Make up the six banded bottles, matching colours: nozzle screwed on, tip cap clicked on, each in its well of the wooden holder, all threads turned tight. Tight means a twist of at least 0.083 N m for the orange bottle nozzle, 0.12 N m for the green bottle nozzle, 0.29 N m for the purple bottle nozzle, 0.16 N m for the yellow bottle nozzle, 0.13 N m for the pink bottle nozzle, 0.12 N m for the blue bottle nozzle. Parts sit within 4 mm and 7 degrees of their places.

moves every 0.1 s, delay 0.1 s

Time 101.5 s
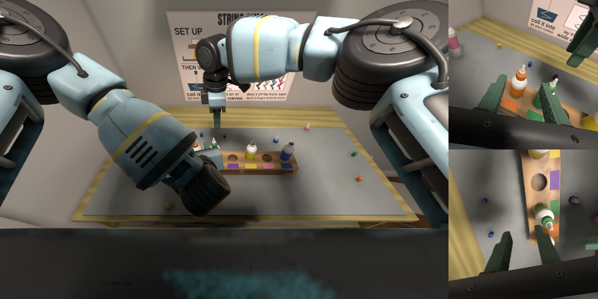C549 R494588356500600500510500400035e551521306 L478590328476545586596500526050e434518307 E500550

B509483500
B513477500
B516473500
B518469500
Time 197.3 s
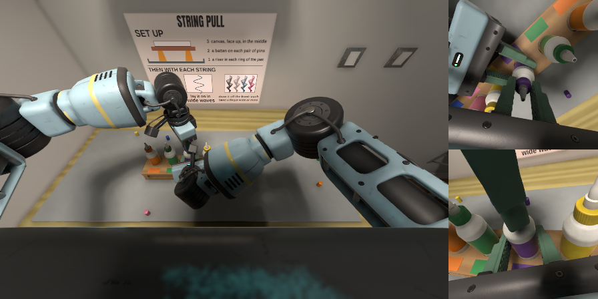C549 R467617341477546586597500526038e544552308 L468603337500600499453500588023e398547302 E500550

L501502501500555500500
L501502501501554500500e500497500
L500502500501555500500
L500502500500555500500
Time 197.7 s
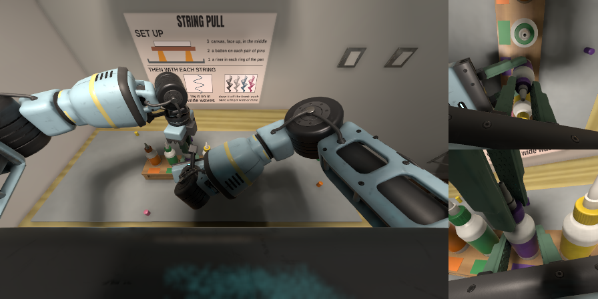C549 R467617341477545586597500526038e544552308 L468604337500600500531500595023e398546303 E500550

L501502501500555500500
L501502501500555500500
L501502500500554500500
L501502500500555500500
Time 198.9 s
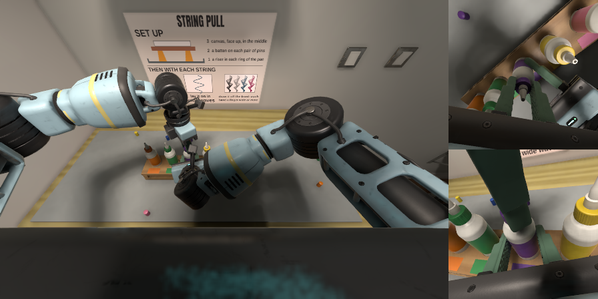C549 R467617341477545586597499526038e544552308 L468604337500600500558500419023e398546302 E500550

hold
L500500500
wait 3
L500500500500500500510
L500500500500500500508
hold
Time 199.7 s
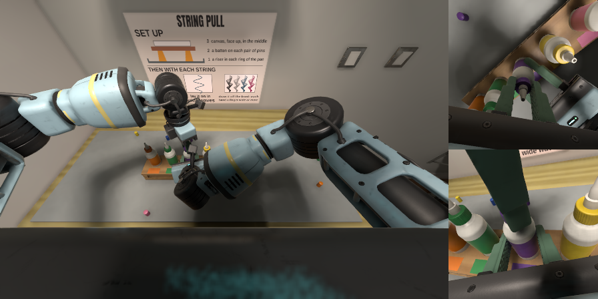C549 R467617341477546586597499526038e544552308 L468604337500600500558500418023e398546302 E500550

hold
L500500500500499500500
L500500500500482500500
L500500500501459499500
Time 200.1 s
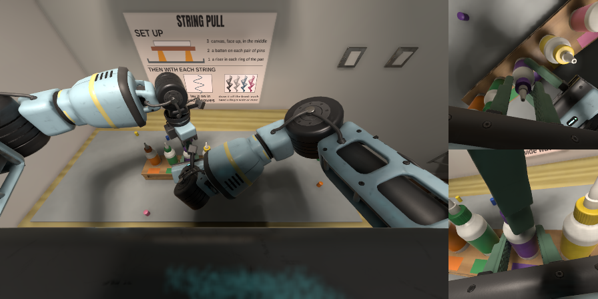C549 R467617340477546586596499526038e544552308 L468603337500600500561500421031e398546302 E500550

L499501500501447499500
L499501500500445500500
L500500500499445500500
L501500500500444499500e500498500
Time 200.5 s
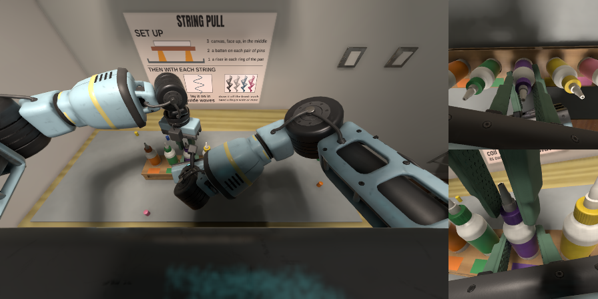C549 R467617341477546586597499526038e544552308 L468604337500600500599500485031e398547302 E500550

L500500500500444500500
L499500500500444500500
L500500500500444499500
L500500500500444499500
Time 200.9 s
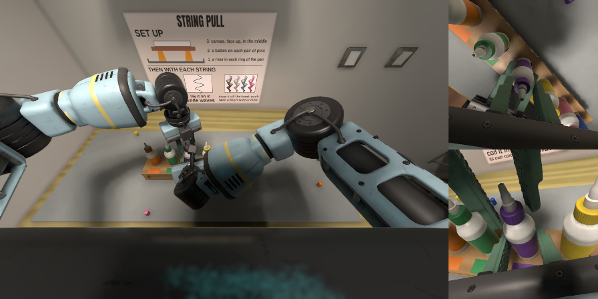C549 R467617341477546586596499526038e544552308 L468604337500600500578500563031e398547302 E500550

L499500500500444500500
L499500500500445500500
L500500500500444500500e500499500
L500500500500445500500
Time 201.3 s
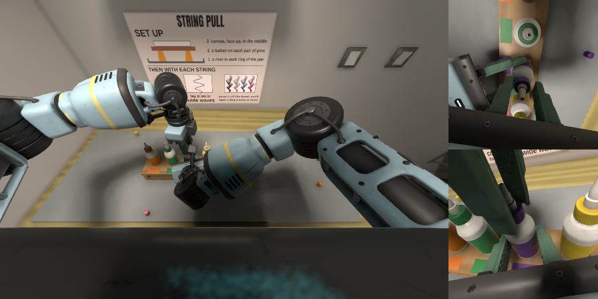C549 R467617340477546586596499526038e544552308 L468604337500600500506500600031e398548302 E500550

L500500500500444500500
L500501500500444500500
L500500500500444500500
L500500500500444500500
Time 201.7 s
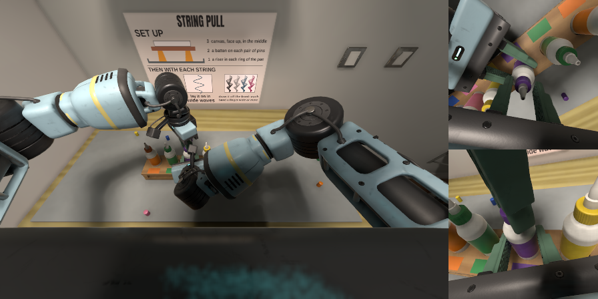C549 R467617341477546586596499526038e544552308 L468604337500600499430500571031e398548302 E500550

L499500500501445500500e499498500
L499501500501445500500
L500500500500444500500
L500500500500445499477
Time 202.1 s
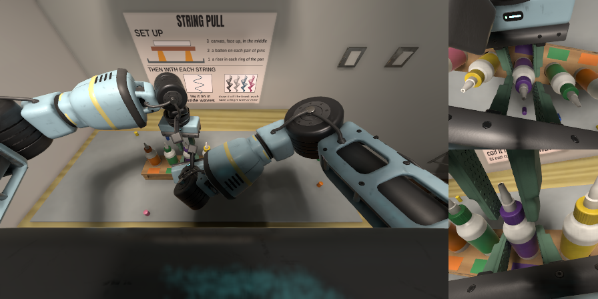C549 R467616340477546586596499526038e544552308 L468604337500600500400500496031e398548302 E500550

L500500500500463499500
L501500499500485500500
hold
L501501500500502500500
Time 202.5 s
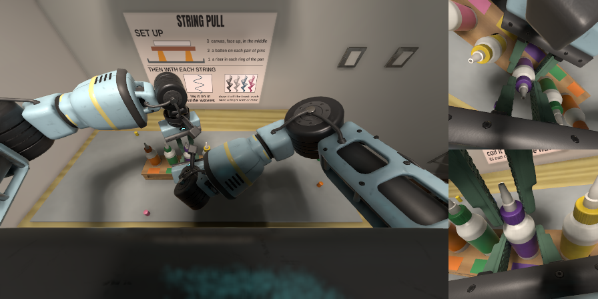C549 R467616340477545586597500526038e544552308 L468603337500600500412500453023e398549302 E500550

L500501500499519499500
L500502500499539500500
L500502499500551500500e500497500
L500502499500554500500
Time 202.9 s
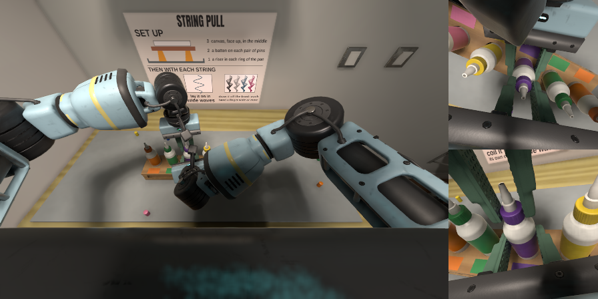C549 R467616340477546586597500526038e544552308 L468603337500600500401500490023e398549302 E500550

L500502500500553500500
L500502500500554501500
L499502500500554501500
L499502500500553500500
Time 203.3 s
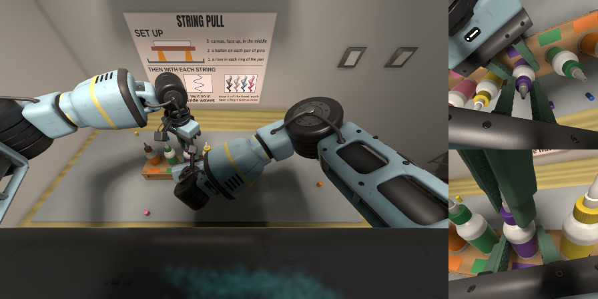C549 R467617340477545586597499526038e544552308 L468604337500600500423500564023e398548302 E500550

L499502500500554500500
L498502501501554500500e500497500
L499502501501554501500
L498502501501554501500
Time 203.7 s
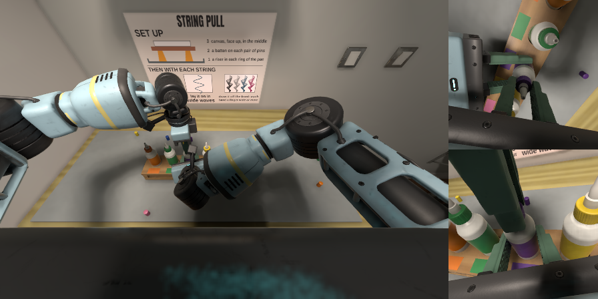C549 R467617341477546586596499526038e544552308 L468604337500600499492501600023e398548302 E500550

L498502501501553500500
L498502502501553500500
L499502502501554500500
L499502502501554500500
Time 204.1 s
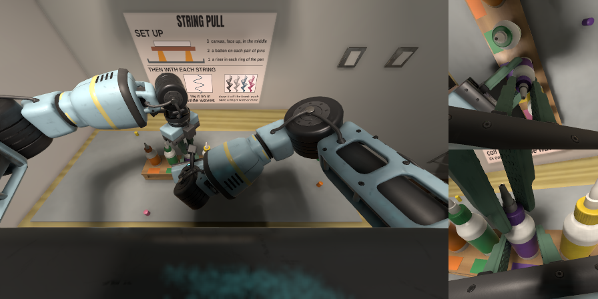C549 R467617341477546586596499526038e544552308 L468604337500600499565501576023e398547303 E500550

L499502502501554500500e499497500
L499502502501553500500
L500502502501553499500
L500502502501553499500
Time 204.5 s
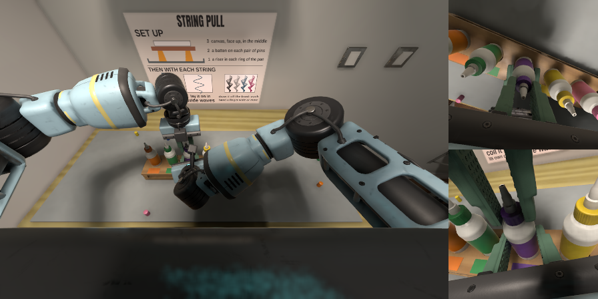C549 R467616341477546586597499526038e544552308 L468604337499600499600501507023e398546303 E500550

L500502502501554499500
R499500500 L500502501500553500500
L500502500500538500500
L500502500500517500500
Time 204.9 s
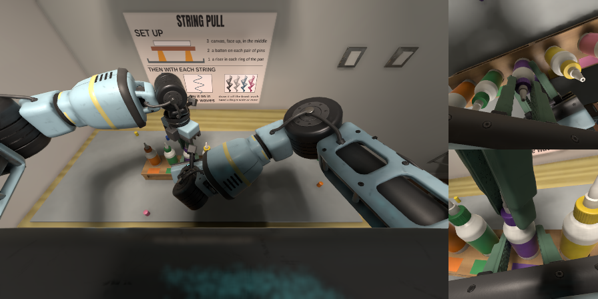C549 R467616340479546586597499525038e543552308 L468604337500600500578500437023e398547302 E500550

hold
hold
L500500500500500500500
hold
L500500500
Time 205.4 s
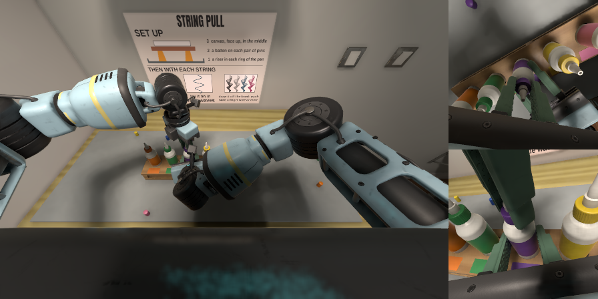C549 R467616340478546586597499525038e544552308 L468604337500600500574500433023e398547302 E500550

hold
R499500501500499501512 L500500500500501500512
hold
hold
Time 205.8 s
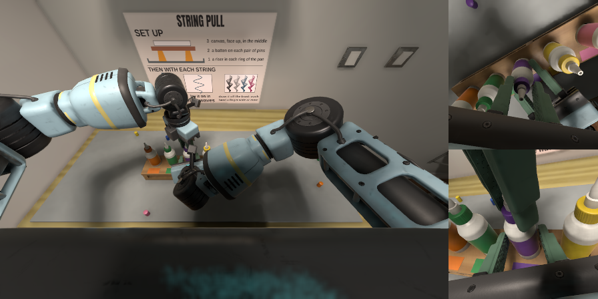C549 R467616340477546586597500526050e544552308 L468604337500600500574500432035e398547302 E500550

hold
R501500498 L500499500
R503498492 L499494500500501500500
R505496483 L499486499
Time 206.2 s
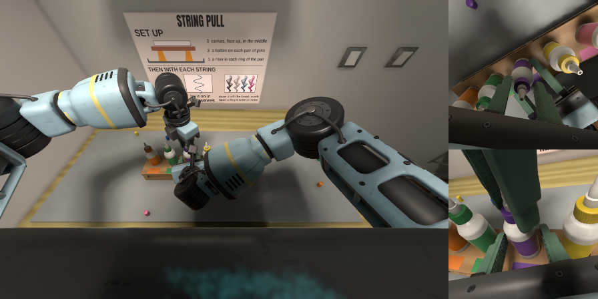C549 R467616340477546586596500526050e544552308 L468603337500600500573500432035e398547302 E500550

R509492472e501496501 L500477499
R515490466499500500500e504494501 L499472502500499500500
R526489474497500499500e516490503 L495477509500495500500
R537489486494501499493e532485505 L490487517500490500493
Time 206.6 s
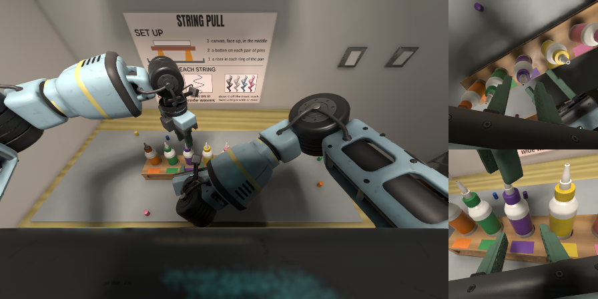C549 R472613327476547585596500527050e546551308 L468593338500600500574500433035e398543302 E500550

R548489497491501499500e548481505 L485504525499486500500
R556487503489501498493e561475502 L481515530500483500500
R560487506488501498500e568473496 L481530530500482500500
R561487506487501498492e571472488 L481539530501482500500
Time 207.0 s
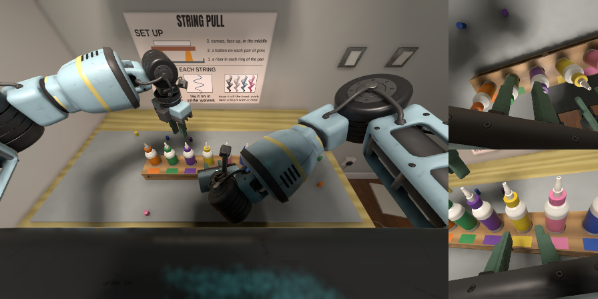C549 R493607326479559578597502525036e565543310 L461596349500600500587500450028e398542302 E500550

R560489505487502498500e570474480 L483544528501484500500
R560492505488502497500e567476473 L483542527501485500500
R561501504487501497500e565483467 L485536522500487500500
R562508504487501498500e560490463 L488531518500489500500
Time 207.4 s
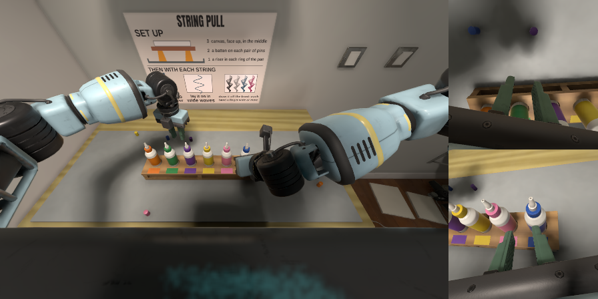C549 R520604328482573566597503522028e595532302 L454615361500600500596500473028e400551303 E500550

R562511505487502498500 L492521513501493501500
R560511505488502497500e550506459 L496512508501496501500
R561511505488502497500e546514457 L498505504
R561513503487502497500e539515458
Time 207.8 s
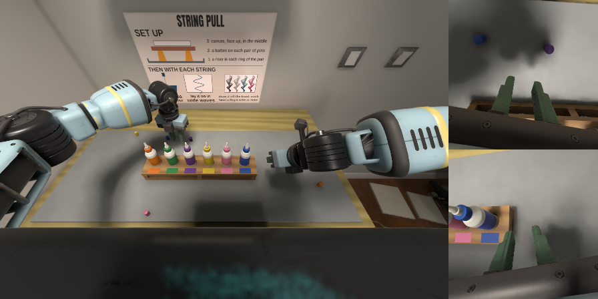C549 R546608329486585551598505519028e620530284 L451622366499600500598501482028e404555304 E500550

R562513504487502497500e532516460
R561511504488502497500e524513465 L500499500
R562512504488502497500
R561512504488501496500
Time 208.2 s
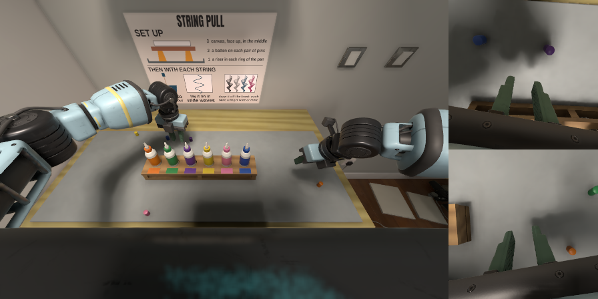C549 R573613330490593535599505515028e634536267 L451623366500600500598501482028e404555304 E500550

R560510505488501496500
R561511504487502496500
R560511504487502497500
R559511504488502497500
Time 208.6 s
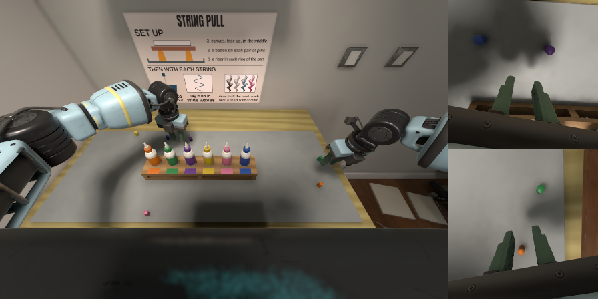C549 R600618331495598517599503511028e638539259 L451622366500600500598501482028e404555304 E500550

R553510503490502497500
R542508502492501497500
R530505502494501497500
R518503502496500498500
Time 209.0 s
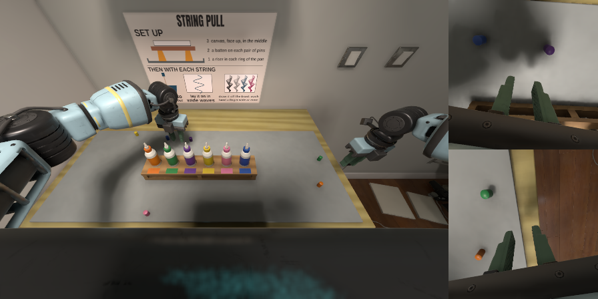C549 R621622332499600502600501509028e638541260 L451622366499600500598501482028e404555304 E500550

R508501501
hold
hold
hold
hold
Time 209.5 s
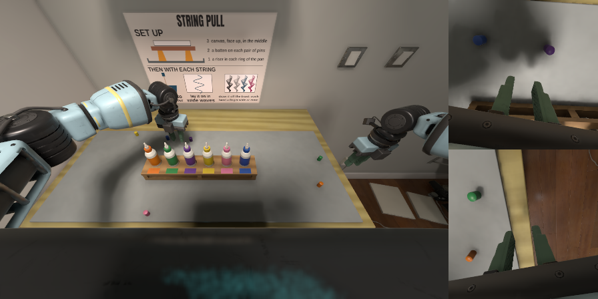C549 R624622332500600500600500509028e637541261 L451622366500600500598501482028e404555304 E500550

B504505500
B510513500
B516521500
B520527500
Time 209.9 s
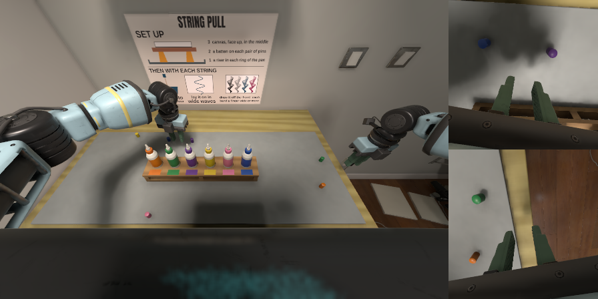C549 R624622332500600500600500509028e637541261 L450622366499600501598501482028e404555304 E500550

B522530500
B522529500
B519525500
B514519500
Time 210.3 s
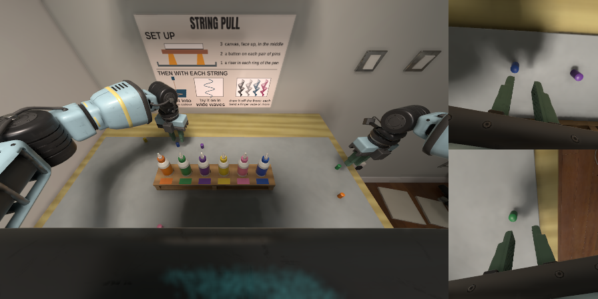C549 R624622332500600500600500509028e639541260 L451622366500600500598500482028e406555303 E500550

B508511500
hold
hold
R502501499
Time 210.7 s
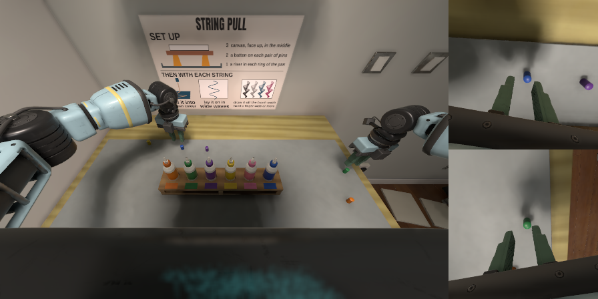C549 R624622332500600500600500509028e637541261 L451623366500600500598500482028e404555304 E500550

hold
hold
hold
hold
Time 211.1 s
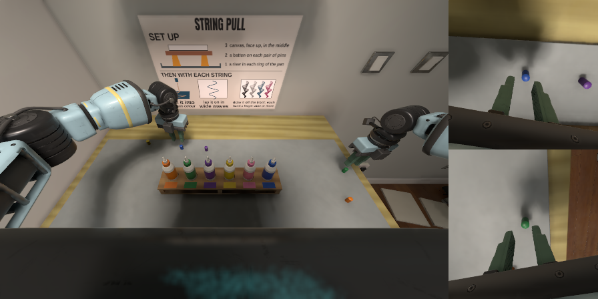C549 R624622332500600500600500509028e637541261 L451622365500600500598500482028e404555304 E500550

hold
L502506498
L503512497
L503519497
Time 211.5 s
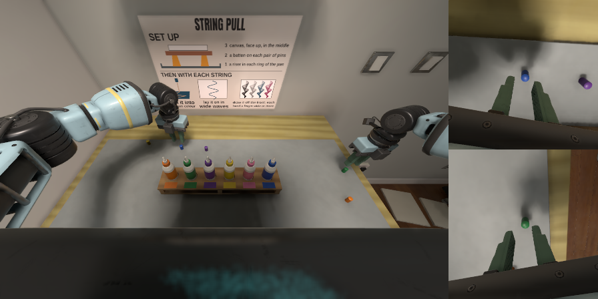C549 R624622332500600500600500509028e637541261 L451624365500600500598501482028e404556304 E500550

L502521498
L501520499
L500515500
L500509500
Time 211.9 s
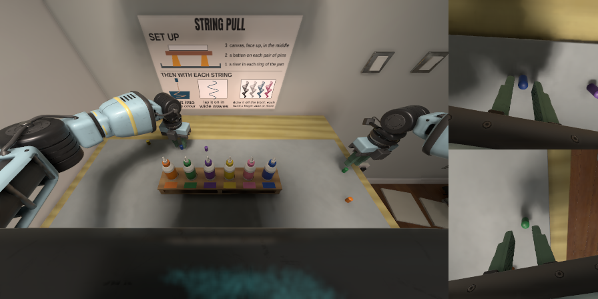C549 R624622332500600500600500509028e637541261 L452632364500600500598500482028e405560304 E500550

L500504500500500499472
hold
L499501500500500500500
hold
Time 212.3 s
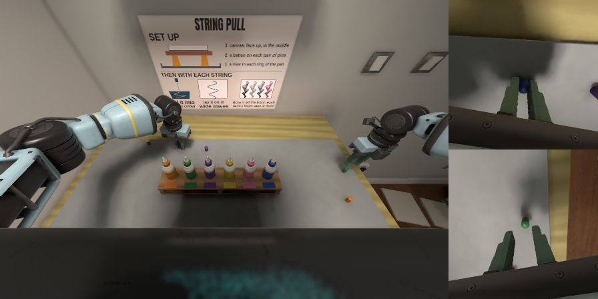C549 R624622332500600500600500509028e637541261 L452634364500600500598500482014e405561304 E500550

L501499500
L504493498
L510486495
L521481490
L534478484
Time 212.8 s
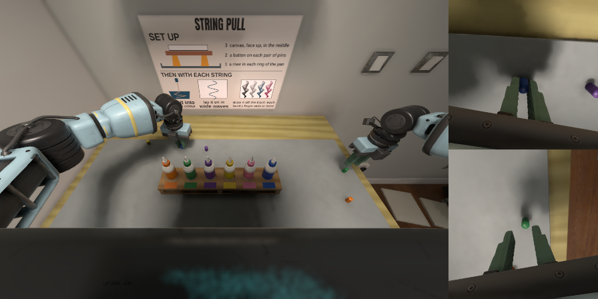C549 R624622332500600500600500509028e637541261 L454631363500600500598500482014e405560304 E500550

L544476480
L549475477
L552473476
L551474476
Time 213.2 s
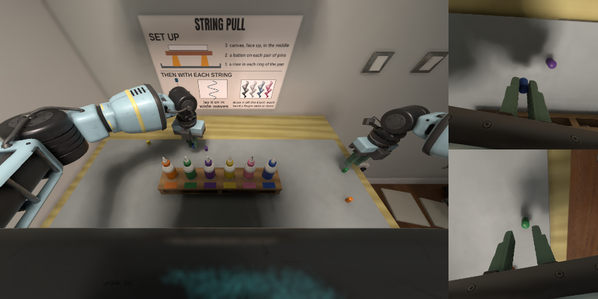C549 R624622332500600500600500509028e637541261 L471621355500600501598500482014e410556306 E500550

L552473476
L552474476
L552473476
L551474476
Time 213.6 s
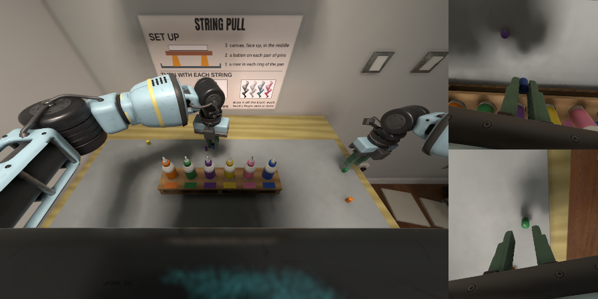C549 R624622332500600500600500509028e637541261 L493609344500600500598500482014e423551310 E500550

L551474476
L551474476
L551475476
L551477476
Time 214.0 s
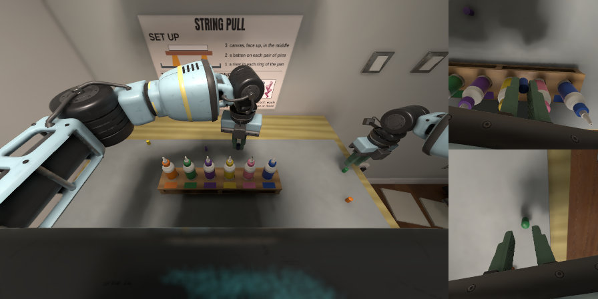C549 R624622332500600500600500509028e637541261 L515598333500600500598500482014e440545311 E500550

L547483479
L541489482
L529494487
L518497492
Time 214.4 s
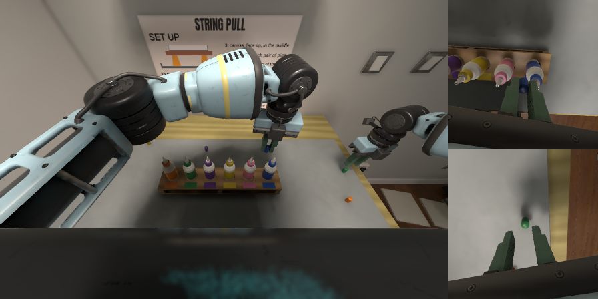C549 R624622332500600500600500509028e637541261 L535590323499600500598501482014e459541307 E500550

L508499496
hold
hold
hold
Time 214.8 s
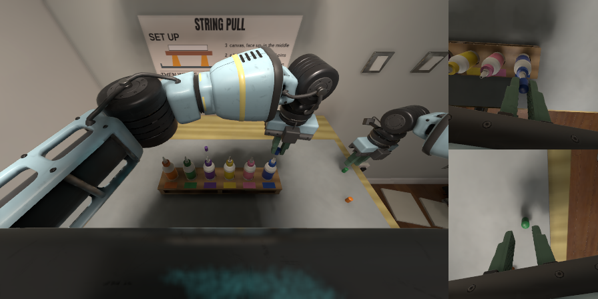C549 R624622332500600500600500509028e637541261 L540589321500600500598500482014e464540306 E500550

R501506499 L499505498
R502512499 L499510495
R502519499 L499513496
R501522500 L499513499
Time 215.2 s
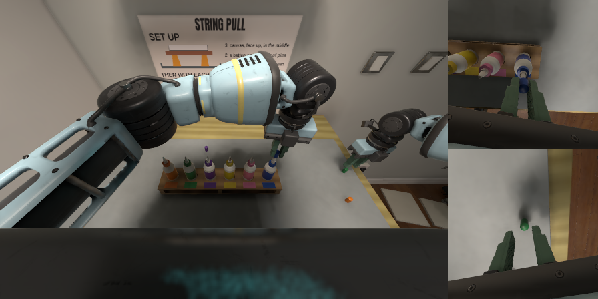C549 R625626332500600500600500509028e637542261 L540592319500600500598500482014e463541306 E500550

R501520500 L499513500
R500515500 L500512500
R499509500 L500511500
R500505500 L500510500
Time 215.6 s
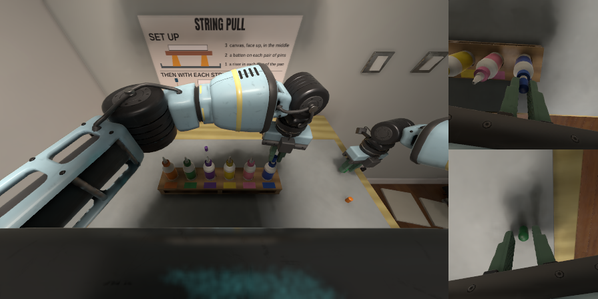C549 R625634332500600500600500509028e636545263 L540597319500600500598500482014e463544306 E500550

L499511500
L499514501
hold
L499513500
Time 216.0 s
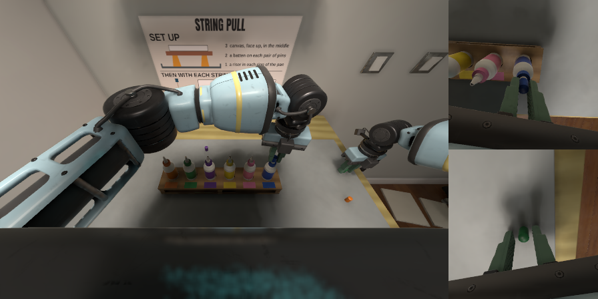C549 R625635332500600500600500509028e636545264 L540598320501600501598499482014e463545307 E500550

hold
hold
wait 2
R501499502
hold
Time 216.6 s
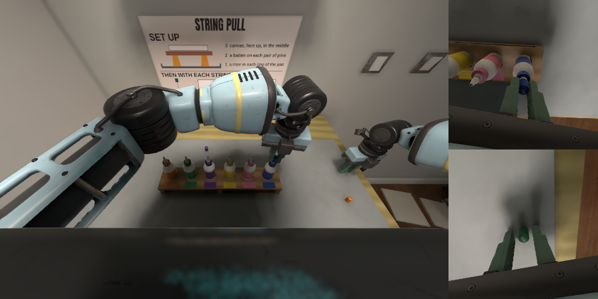C549 R625634332500600500600500509028e636545264 L540598320501600501598500482014e463545307 E500550

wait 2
L499505500
R500500501500500500472 L499501500499500501514
L500500500
L500500500500500500500
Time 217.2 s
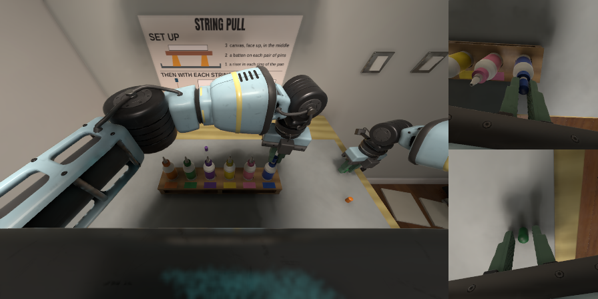C549 R625634332500600500600500509027e636545264 L540598319500600500598500482019e463545306 E500550

hold
R500500500 L499499500
R497495500 L500492501
R491488499 L498485501
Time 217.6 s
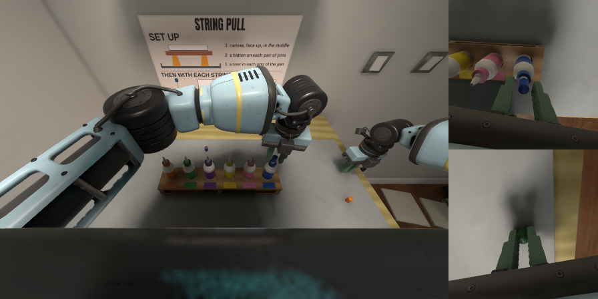C549 R625634332500600500600500509014e636545264 L540598319500600500598500482028e463545306 E500550

R480481498 L492480503500499500500
R468478497e499489502 L483481506500498500500
R456475496 L469488512500497500500
R449474496 L457499517500496500500
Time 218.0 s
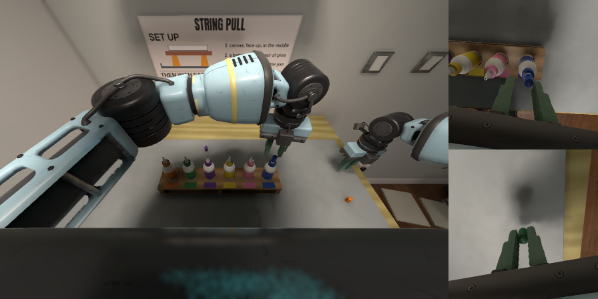C549 R617626332500600500600500509014e636542263 L536590321500600500599500483028e459541307 E500550

R447473496 L449505520500495500500
R447473496e490486515 L446510520499495500500
R448473496e487483518 L446513521499495500500
R448473496 L447514521500495500500
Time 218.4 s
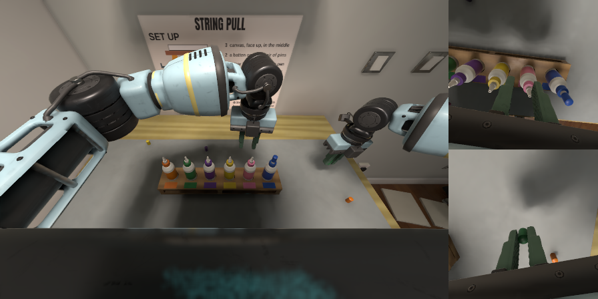C549 R594615330500600501600500509014e633537268 L516591329500600500600500490028e440542311 E500550

R447474495 L445517521500495500500
R448473495 L446516521500495500500
R448473495499500500500e476481524 L447516521500495501500
R448473496 L447516520499495501500
